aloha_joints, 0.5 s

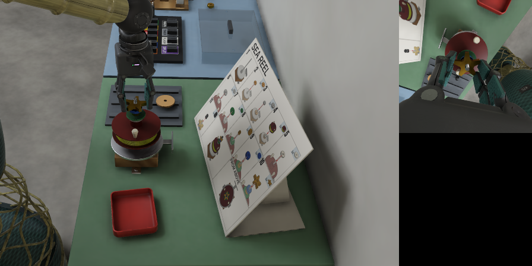R joints 158 4 42 105 -20 -63 110, 591 86 176, 0 -1 -100, -88 -47 1, 49. Torso joints 416. Camera 926 -758 881, -15 73 -67, 97 25 6
[2.764, 0.065, 0.730, 1.825, -0.340, -1.104, 1.920, 0.44, 0.416]

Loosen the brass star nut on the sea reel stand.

[2.572, 0.250, 0.983, 1.839, -0.635, -1.232, 1.027, 0.35, 0.416]
